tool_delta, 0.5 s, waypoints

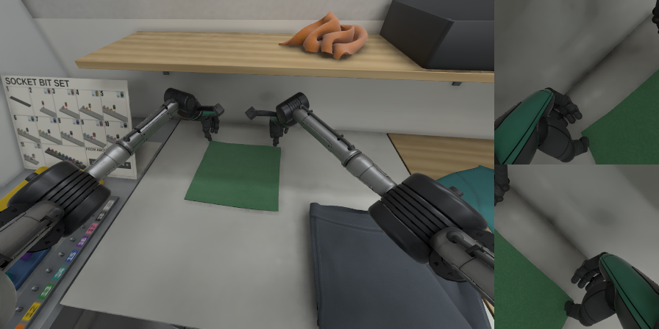R 89 442 563, 0 100 6, -2 -6 100, 30, tips 15 25 124, 21 70 125, 4 70 125, -12 70 122, -27 72 109. L -138 445 601, 1 100 4, -28 5 -96, 30, tips 15 -24 124, 21 -69 125, 4 -70 125, -13 -70 122, -27 -71 109. Base. Head 8 38. Camera 1295, -1 71 70, 100 2 0

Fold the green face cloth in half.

R501498499500500500501t500500500i500500500r500500500l500500500 L501501497500500500501t500501501i500499499m499499501r500500500l500500500
